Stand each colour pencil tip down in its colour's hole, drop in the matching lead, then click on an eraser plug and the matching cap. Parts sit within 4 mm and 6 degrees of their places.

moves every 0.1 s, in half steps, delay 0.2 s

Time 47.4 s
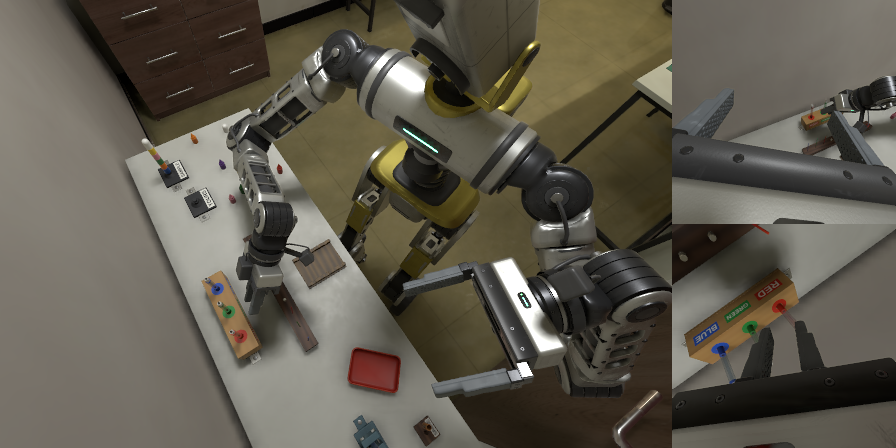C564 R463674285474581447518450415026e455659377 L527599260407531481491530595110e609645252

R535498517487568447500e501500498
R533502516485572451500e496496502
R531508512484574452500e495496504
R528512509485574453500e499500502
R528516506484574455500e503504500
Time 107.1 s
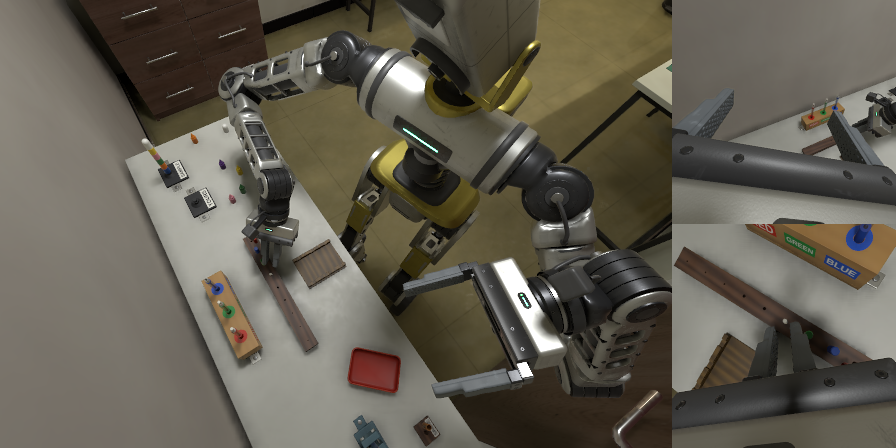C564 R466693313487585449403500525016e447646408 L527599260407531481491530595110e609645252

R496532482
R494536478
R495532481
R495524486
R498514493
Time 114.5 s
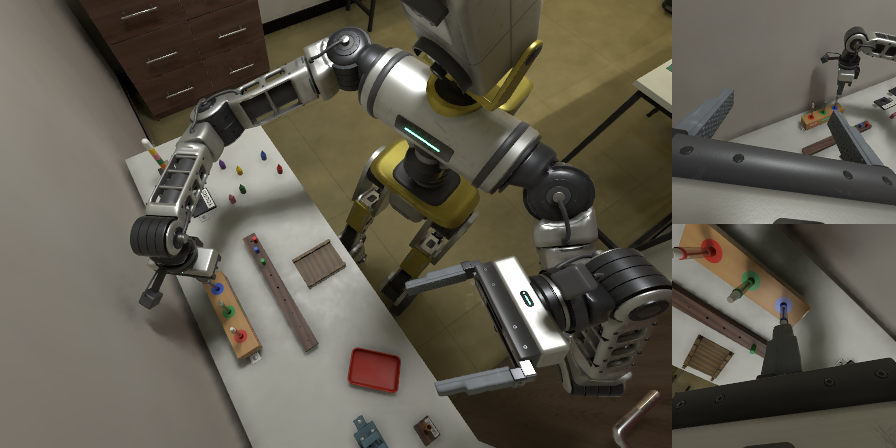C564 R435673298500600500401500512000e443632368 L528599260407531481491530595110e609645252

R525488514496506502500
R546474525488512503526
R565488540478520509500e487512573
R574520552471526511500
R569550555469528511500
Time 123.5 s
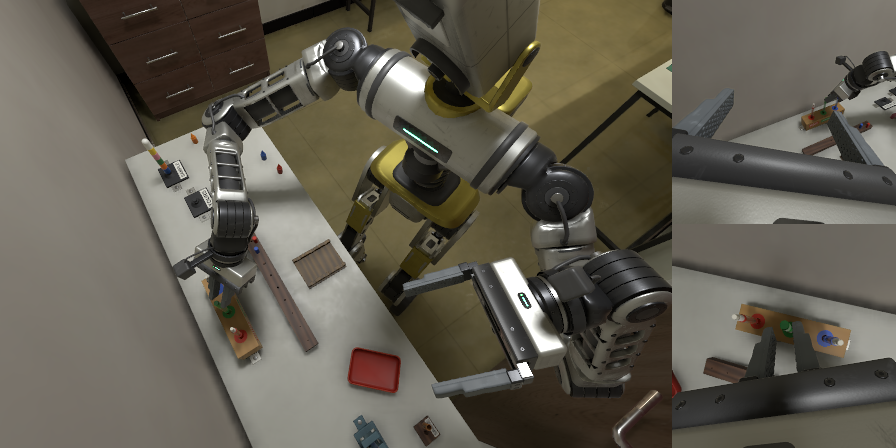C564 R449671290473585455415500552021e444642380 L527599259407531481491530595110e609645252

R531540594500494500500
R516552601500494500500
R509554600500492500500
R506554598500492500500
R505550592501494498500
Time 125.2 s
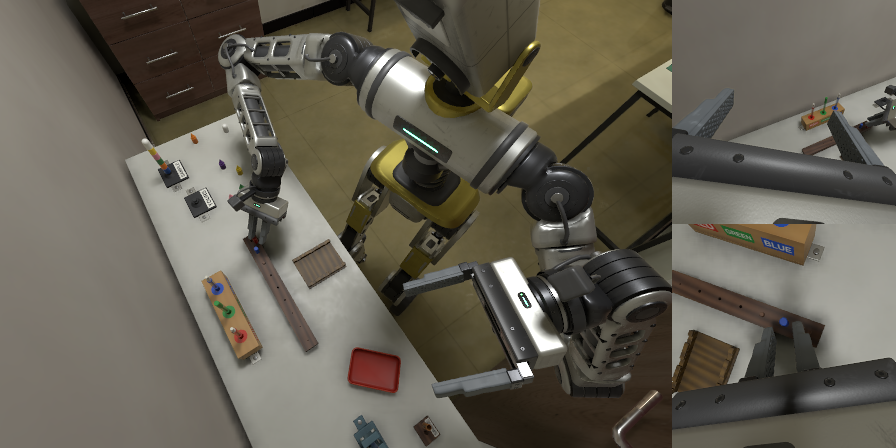C564 R456693327477585452410500543021e448638421 L527599260407531481491530595110e609645252

R494522488
R498514493
hold
hold
R500500500500500500479
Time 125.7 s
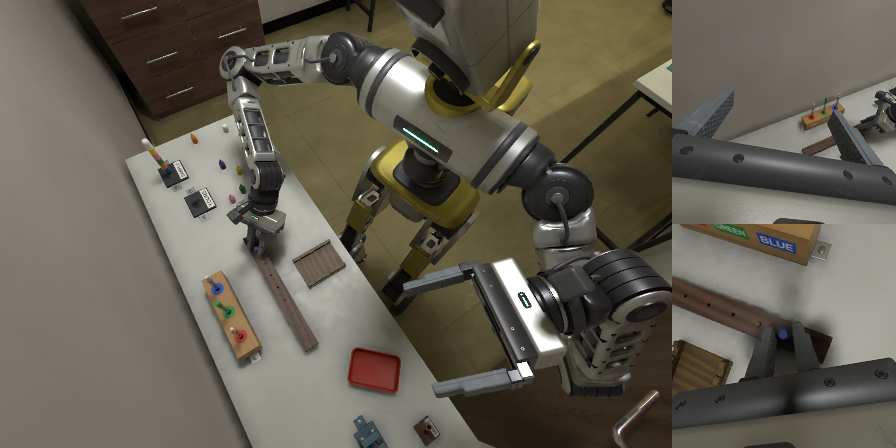C564 R454700324477585452410500543021e448640418 L527599260407531481491530595110e609645252

hold
hold
hold
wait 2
R500486500
R498470499500502500500
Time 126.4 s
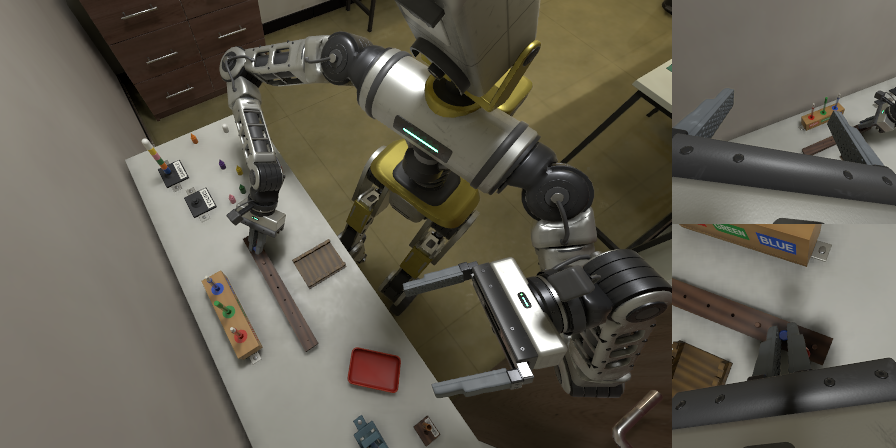C564 R454700324477585452410500543010e448640418 L527599260407531481491530595110e609645252

R496444495500506500500
R492422491500510500500
R485410481500512500500
R477412467500514500500
R468422453500514500500
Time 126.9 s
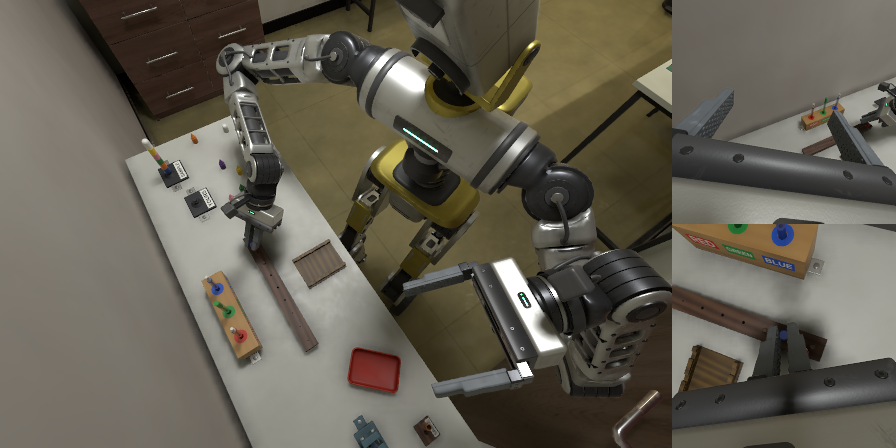C564 R452683322474585454413500549010e445637416 L527599260407531481491530595110e609645252

R459434441500512500500
R454450435500512500500
R453466436500512500500
R463482449500512500500
R476492466499512502500
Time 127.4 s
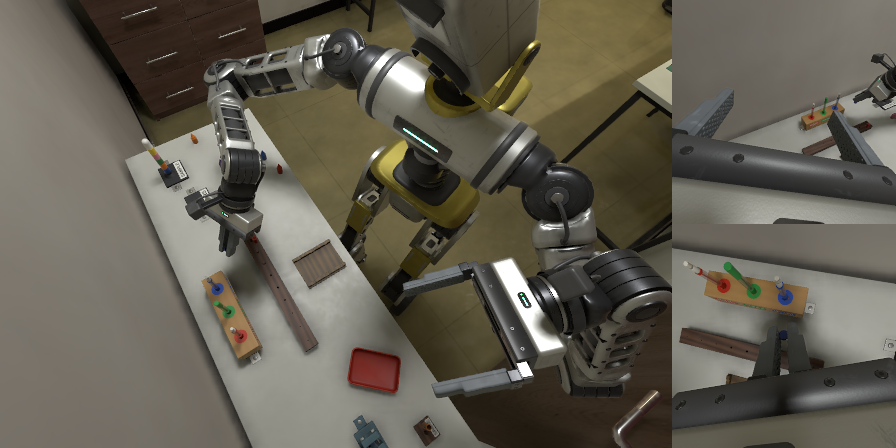C564 R443668308470585457418500558010e441638398 L527599260407531481491530595110e609645252

R487498485
hold
R500500500500500500500
hold
R500500497
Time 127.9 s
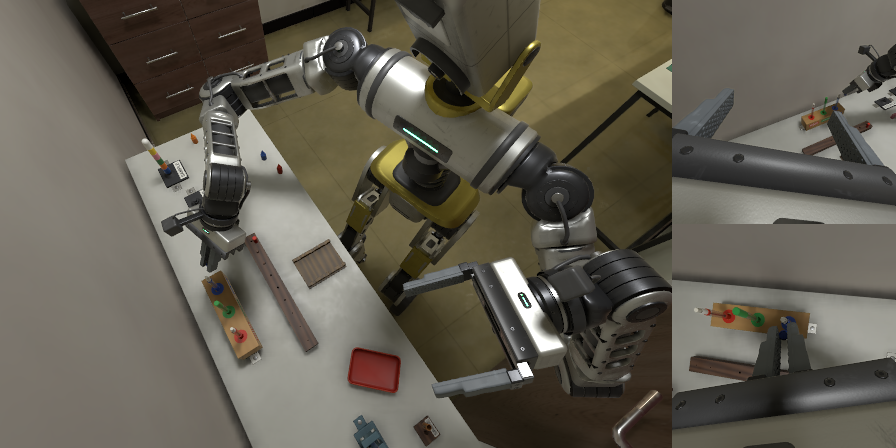C564 R438666302467585459422500563010e441638393 L527599260407531481491530595110e609645252

R493502490499500502500
R485504481496500505500
R485506481
R488508486498500503500
R495512491
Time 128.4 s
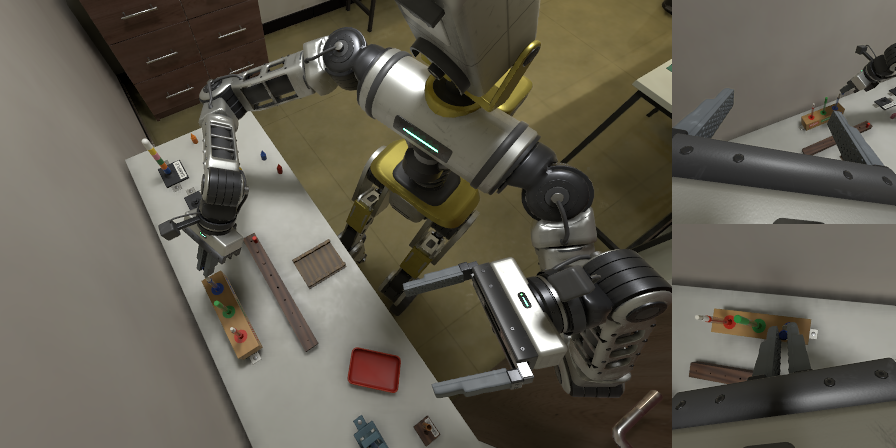C564 R436667299465584458422499563010e441639391 L527599259407531481491530595110e609645252

R498516496
R497522498502500497500
R495528496504500495500e500500497
R495534496505500494500
R497536500506500495500
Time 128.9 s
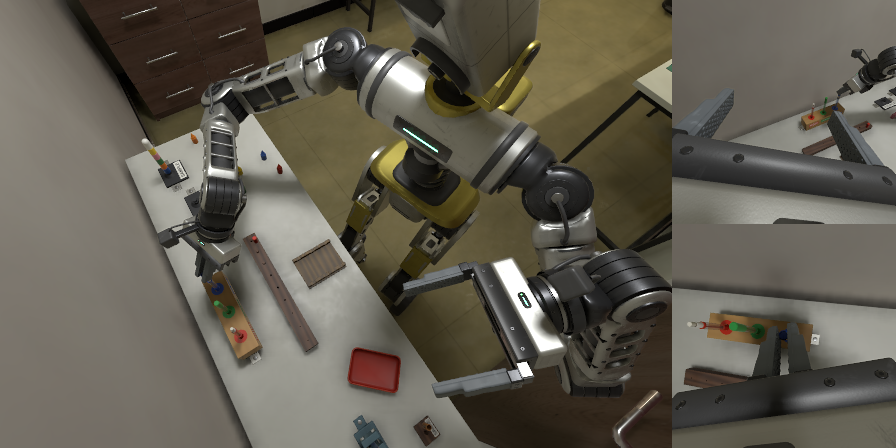C564 R434673297466585459422499563010e442640390 L527599260407531481491530595110e609645252

R500538503506500495500
R501548506508500493500
R500550507
hold
R500538507508500496500
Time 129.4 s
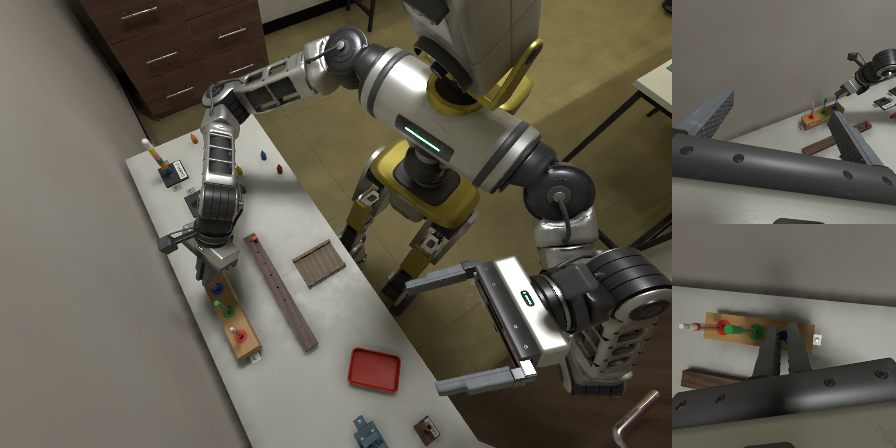C564 R434674296467585459422500563010e442640389 L528599260407531481491530595110e609645252

R499524504507500498500
R500508503504502498500
R502496501500502500500
R500488500
R500484500
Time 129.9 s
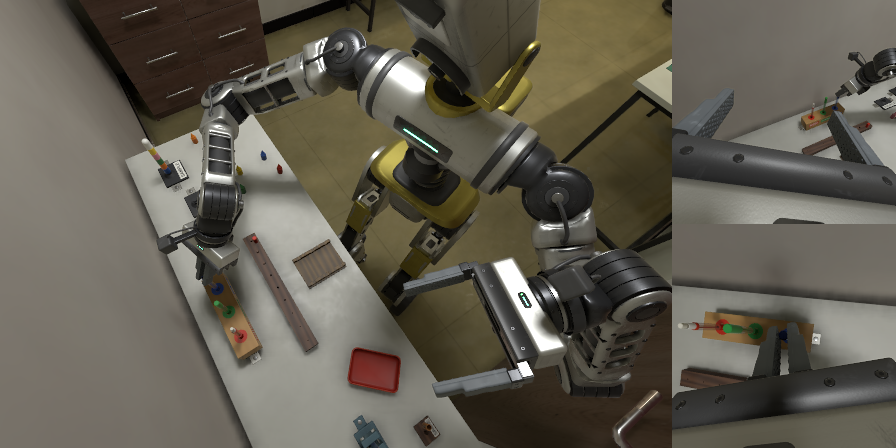C564 R434674297467585460423500563010e442640389 L527599259407531481491530595110e609645252

R500488500
hold
hold
hold
R500508500
R500514500
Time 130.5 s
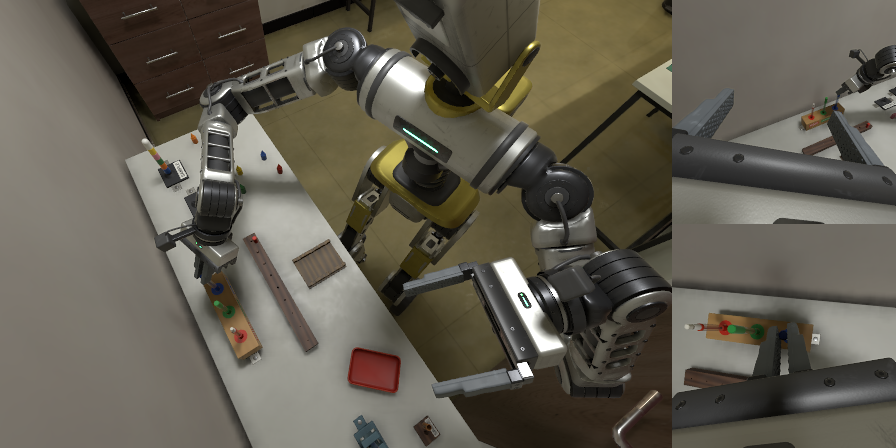C564 R434672297467585459423500563010e442639389 L527599260407531481491530595110e609645252

R500514500
R500508500
R500504500
R500502500500500500516
hold
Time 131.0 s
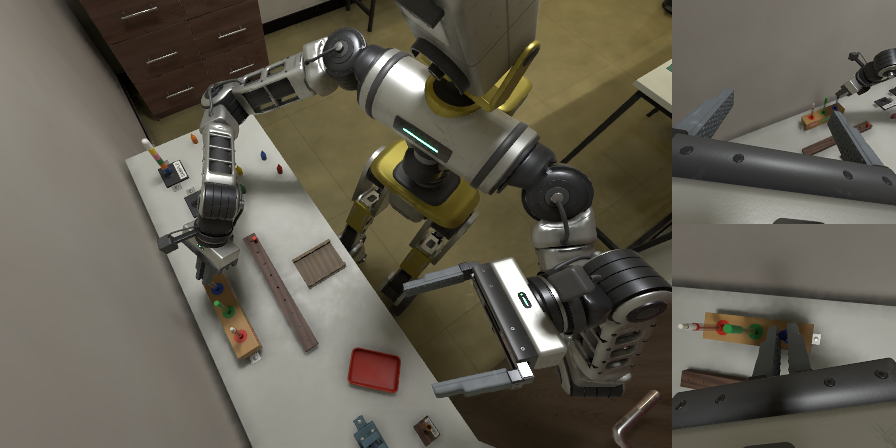C564 R434674297467585459423500563010e442640389 L527599260407531481491530595110e609645252

hold
hold
R500500500
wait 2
R508490506
R519480517
R542480534
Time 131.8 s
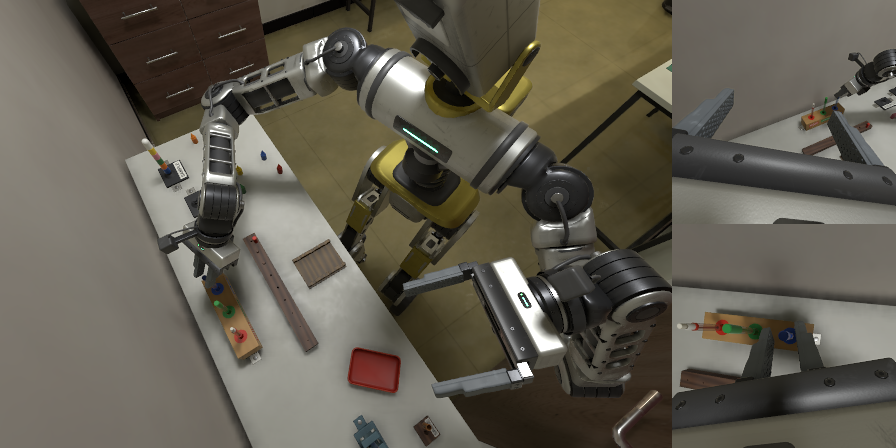C564 R435674297467585459423500563026e442640390 L527599259407531481491530595110e609645252

R561492552500504500500
R562516570
R551540582501506498500
R540554586501506498500
R533558586500504500500
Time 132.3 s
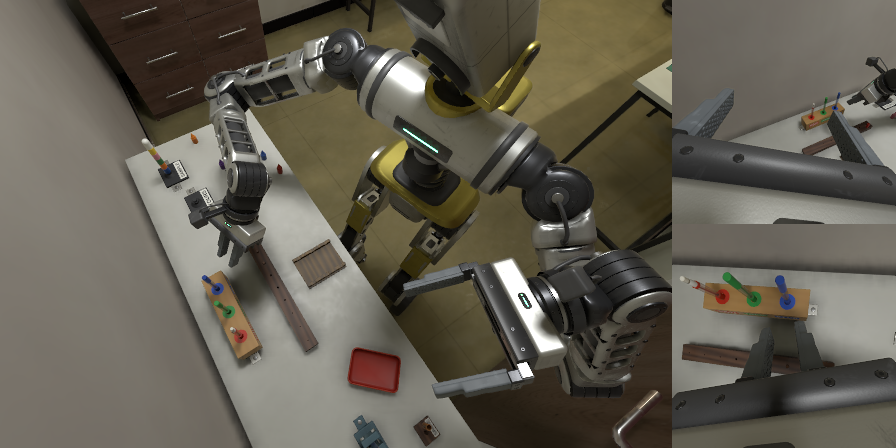C564 R448675313465585460425500566026e443641401 L527599259407531481491530595110e609645252

R529556583502504501500
R527552576503506500500
R519540557501506498500
R511526539500504500500
R505512519
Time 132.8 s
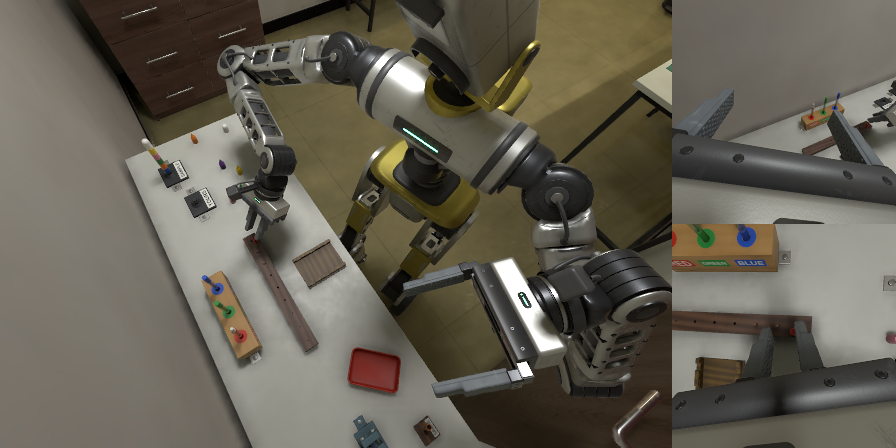C564 R456688333464585462428500569026e448638420 L527599260407531481491530595110e609645252

hold
hold
hold
R495512494
R490524490
R485534486
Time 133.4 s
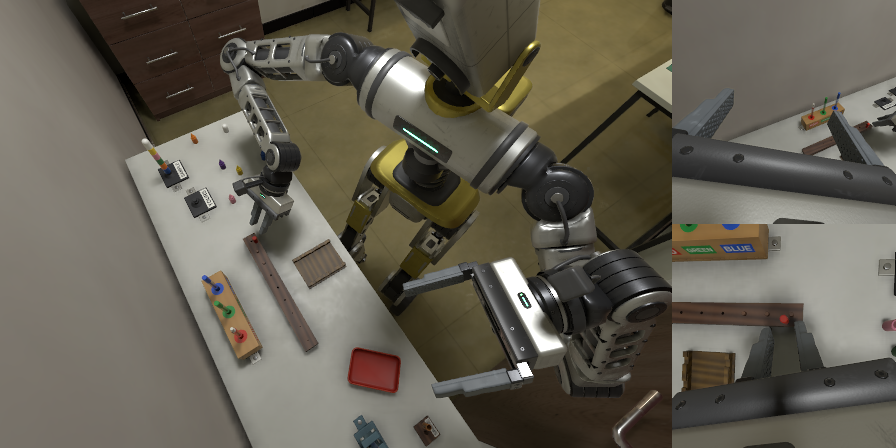C564 R456691335463585463428499570026e448638422 L527599260407531481491530595110e609645252

R484536485e500512487
R488532486e500510487
R491522488
R494514495
hold
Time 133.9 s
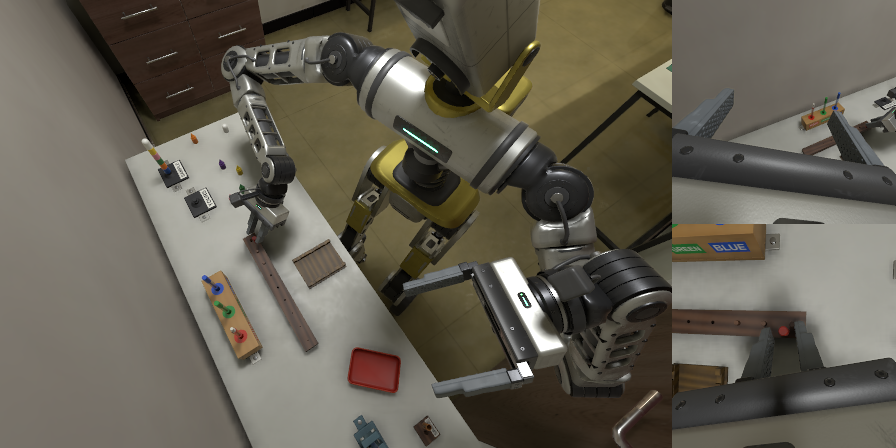C564 R453698332463585463428499570026e449641419 L527599259407531481491530595110e609645252

hold
R501500498500500500474
hold
hold
hold
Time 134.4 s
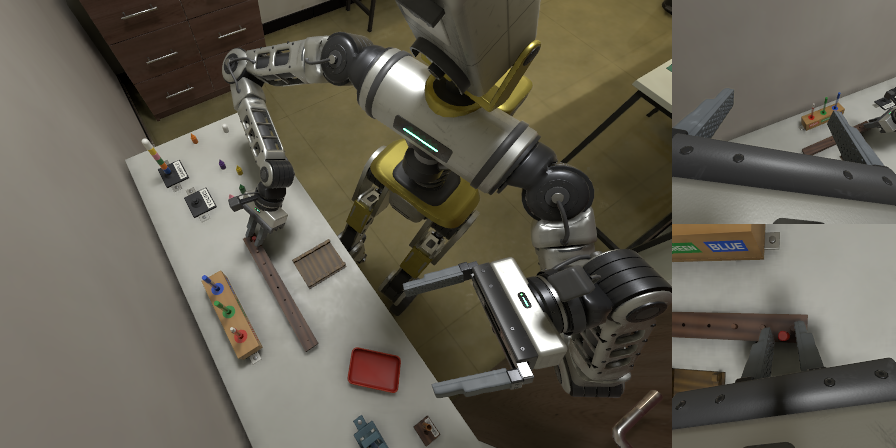C564 R452700331463585463428499570010e449642419 L527599260407531481491530595110e609645252

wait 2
R500484500
R500466500500498500500
R500438493500494500500
R501416483500490500500
R501408466500488500500
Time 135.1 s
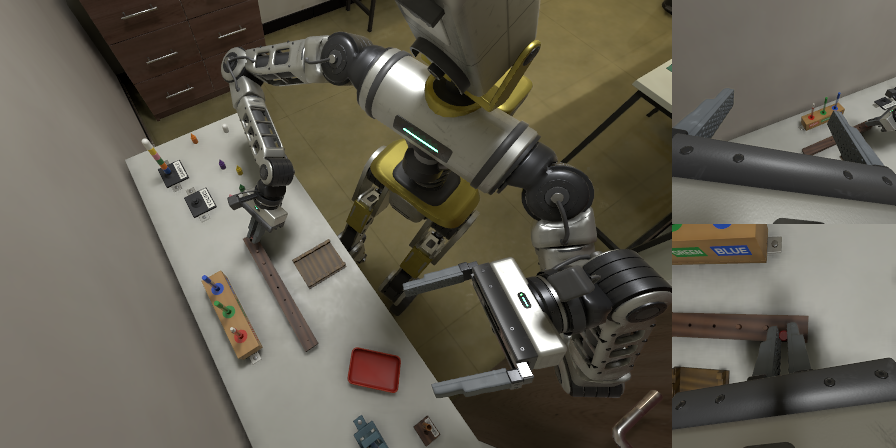C564 R452692330464585462427500568010e448639419 L527599260407531481491530595110e609645252

R502412448500488500500
R503426427500488500500
R503444411500488500500e480510404
R503462401500488500500
R504476397500488500500
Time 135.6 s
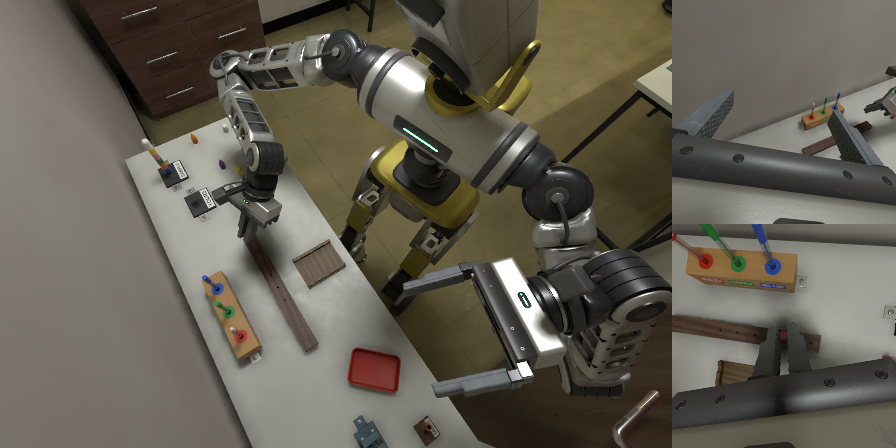C564 R453673317468585458420500561010e442639403 L527599260407531481491530595110e609645252

R503486394500488500500
R503492394498488499500
R504494397498488499500
R503496404499488502500
R503498427499488502500
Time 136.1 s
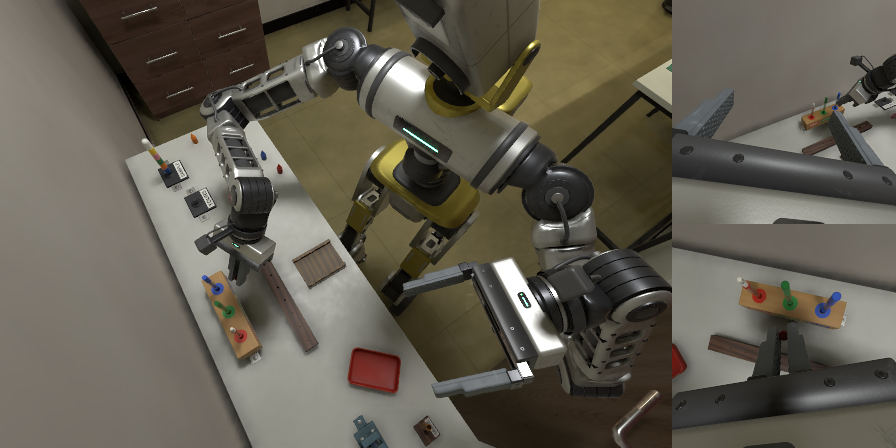C564 R454667289474586456414500551010e444640376 L527599259407531481491530595110e609645252

R503498454497490500500
R500498477497494500500
hold
R500502500500500500500
hold
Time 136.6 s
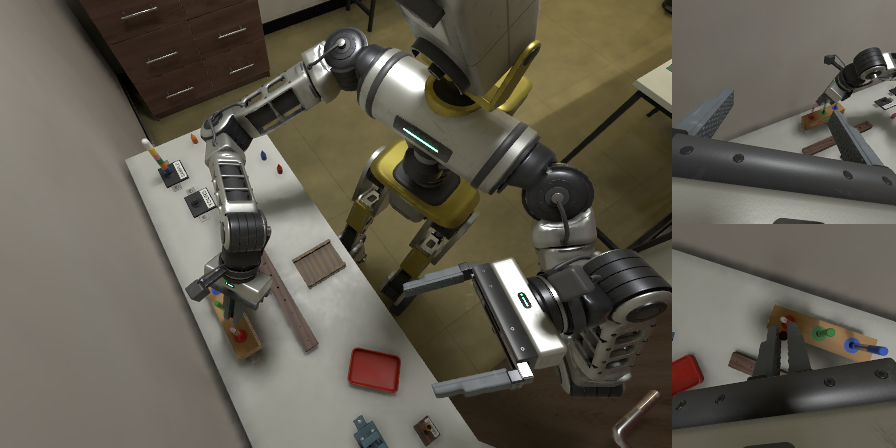C564 R454667275477585453410500544010e446639367 L527599260407531481491530595110e609645252

hold
hold
R494502488496500502500
R487504477495500504500
R488506476495500504500
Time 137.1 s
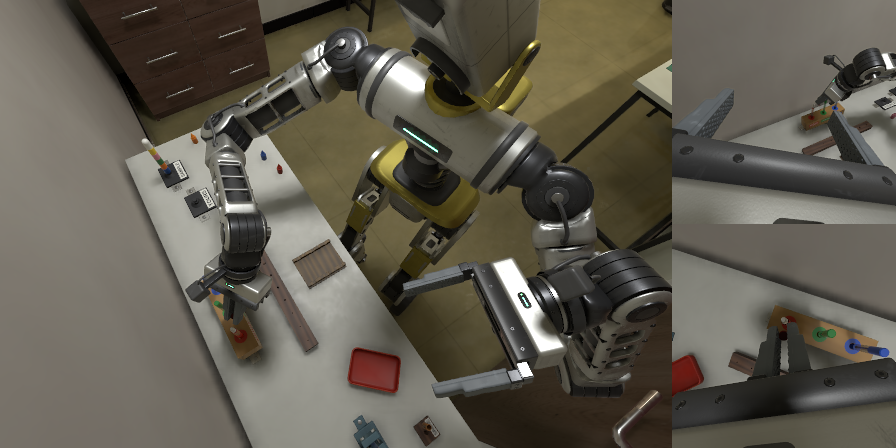C564 R454667274476584452410500544010e446639367 L527599260407531481491530595110e609645252

R491506483
R496510492
R498516496
R498522496501500498500
R496528495505500496500
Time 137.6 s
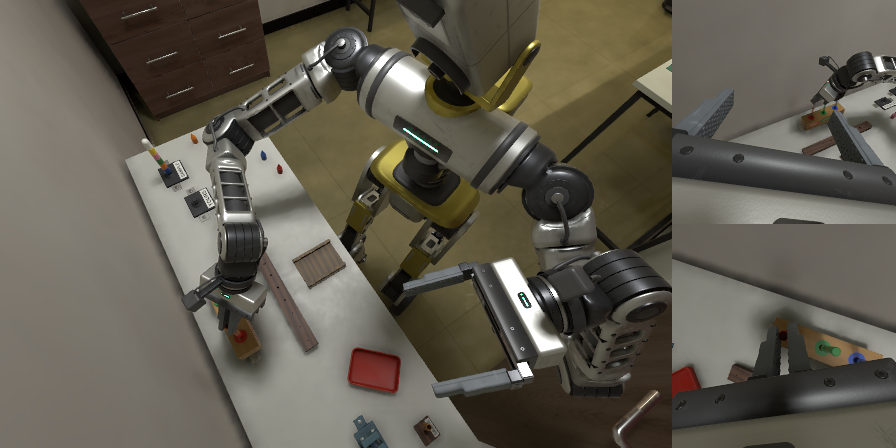C564 R452669270475583450410499544010e447640366 L527599260407531481491530595110e609645252

R496534495508500496500
R498536499508500496500
R500538503508500496500
R498548506509500495500
R498550506511500496500
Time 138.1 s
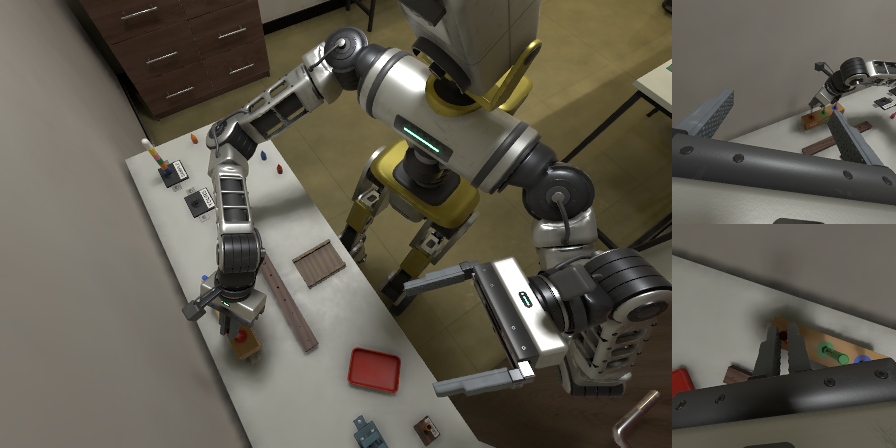C564 R451674269477585453410500544010e448641364 L527599260407531481491530595110e609645252

hold
R498538506507500498500
R498524506504500498500
R499510504503502500500
R499496502500502500500
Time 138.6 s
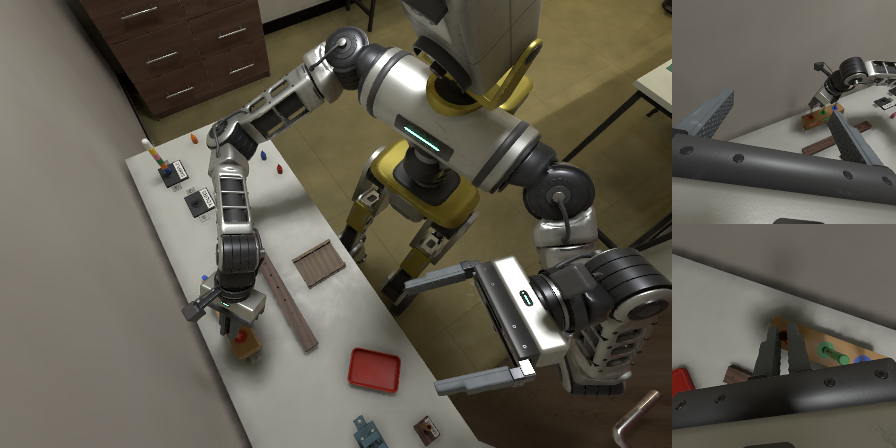C564 R451674269477585453410500543010e448641364 L527599260407531481491530595110e609645252

R500488500500500500500
R498484499
hold
R500496500
hold
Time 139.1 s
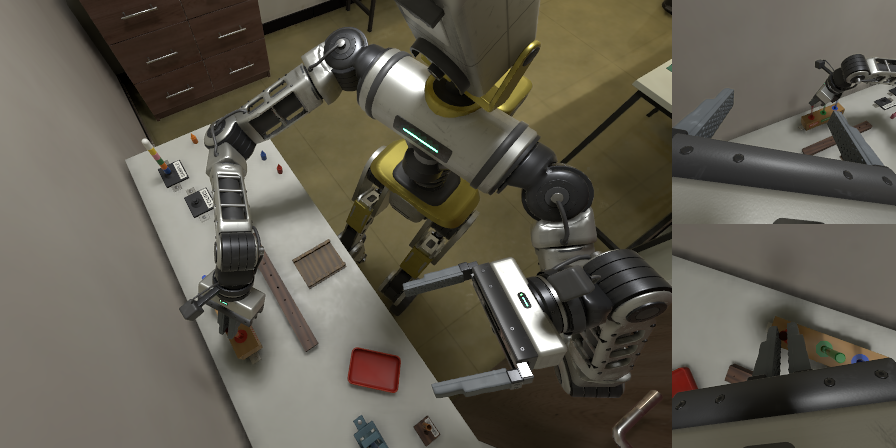C564 R451672269477585453410500544010e448640364 L527599260407531481491530595110e609645252

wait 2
R500508500
R500514500
R500514500
R500508500
R500504500
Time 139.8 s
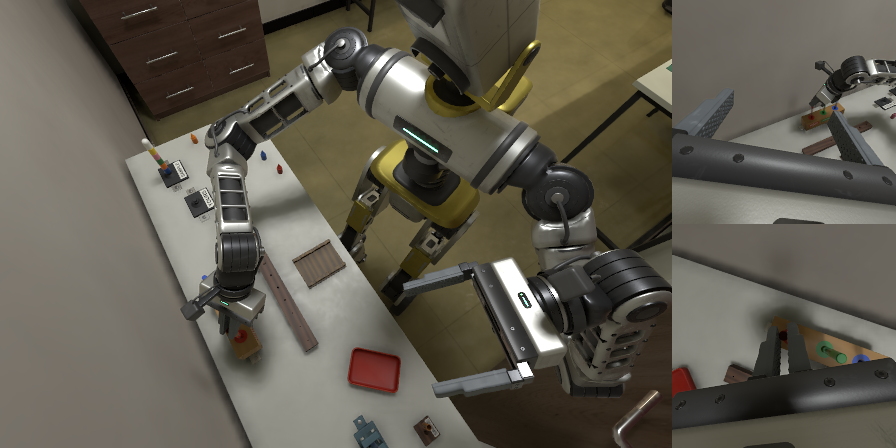C564 R451674269477585453410500544010e448641364 L527599260407531481491530595110e609645252

R500504500500500500516
hold
hold
hold
hold
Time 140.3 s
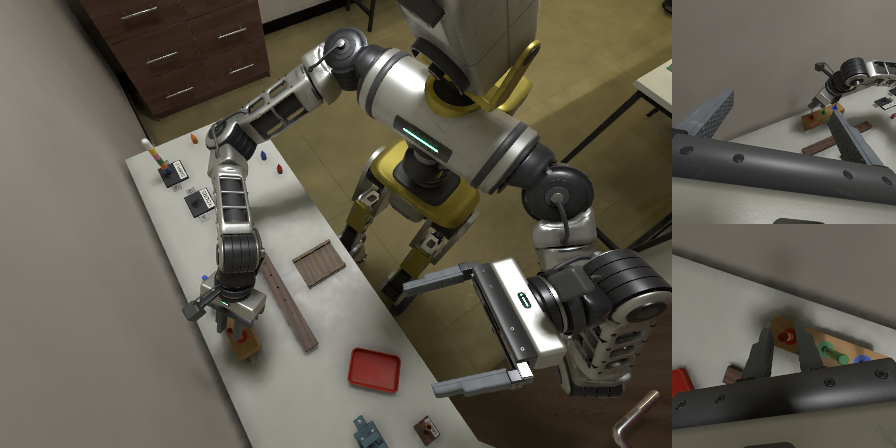C564 R451675269477585453410500544026e448641364 L527599260407531481491530595110e609645252

hold
hold
hold
R504486508
R508470519
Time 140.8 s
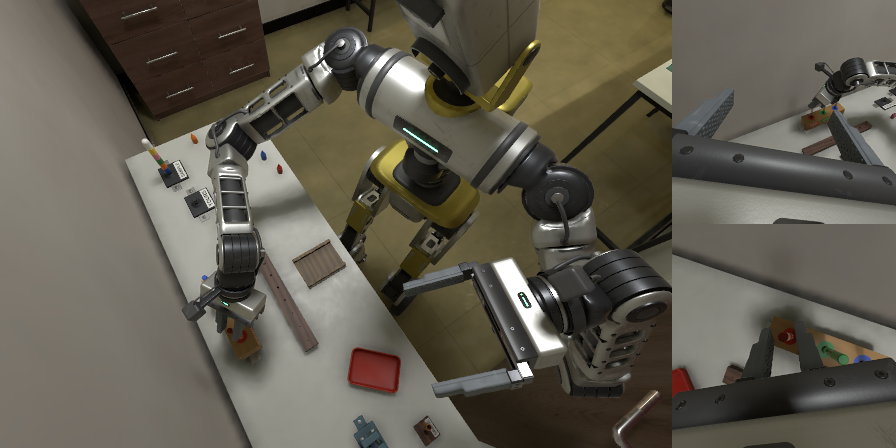C564 R451674269477585453410500544026e448641364 L527599260407531481491530595110e609645252

R514452541
R520442563500502500500
R523442578500504500500
R522450583
R517466566500504500500
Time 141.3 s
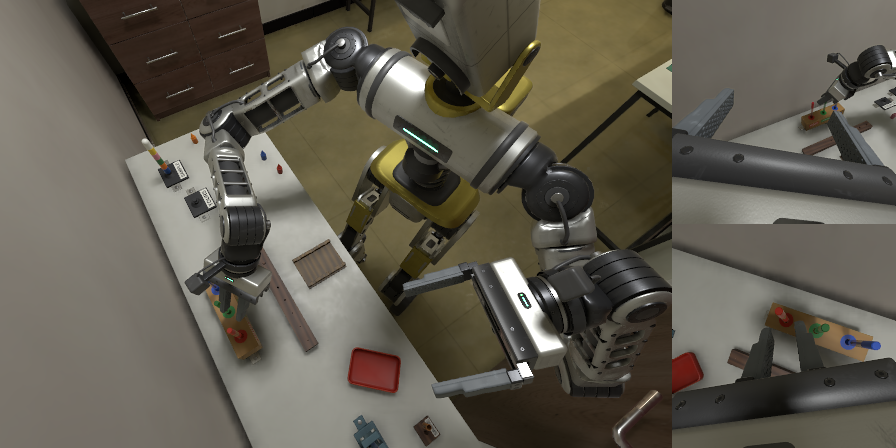C564 R455662282476585453411500545026e444638372 L527599260407531481491530595110e609645252

R510478543
R505490519
hold
R502500501
hold
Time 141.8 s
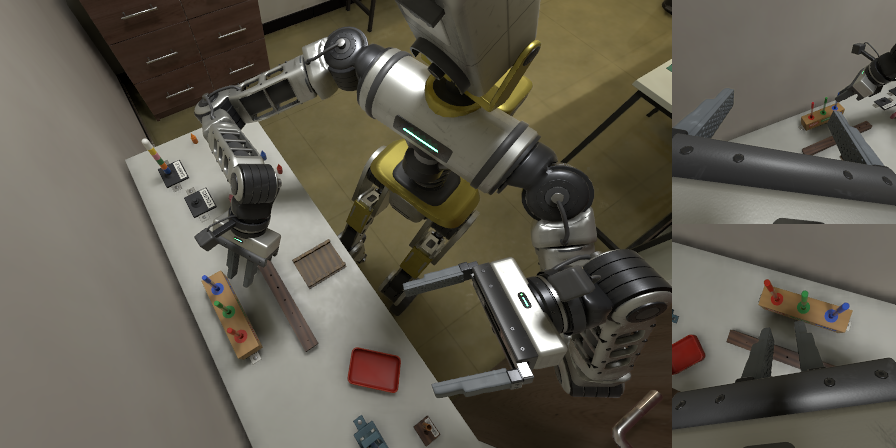C564 R458657292475585453412500547026e442637378 L527599260407531481491530595110e609645252

hold
hold
hold
hold
hold
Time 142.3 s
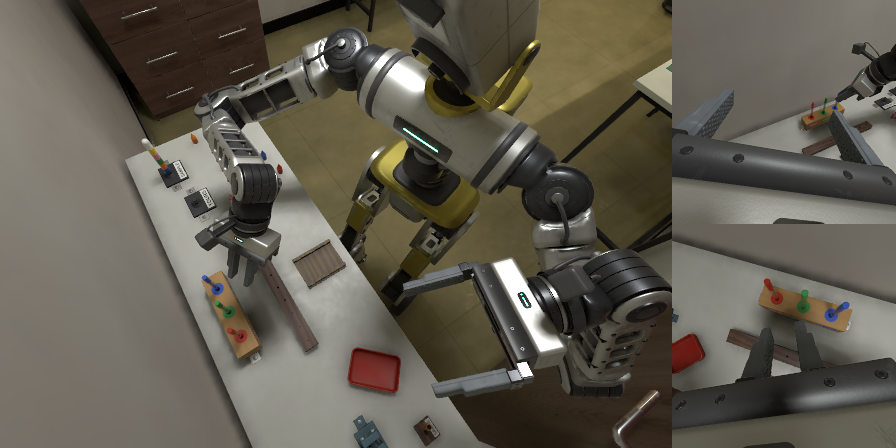C564 R458657292475585453411500547026e442636378 L527599260407531481491530595110e609645252

hold
hold
hold
hold
hold
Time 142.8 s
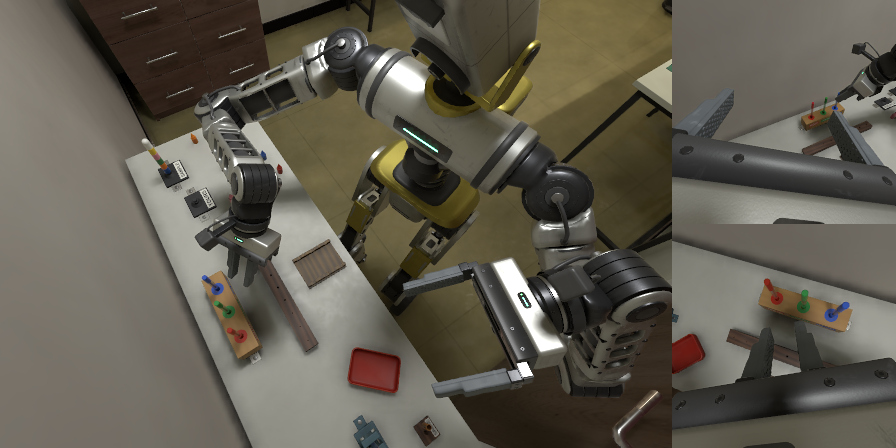C564 R458657292475585453411500547026e442636378 L527599260407531481491530595110e609645252

done
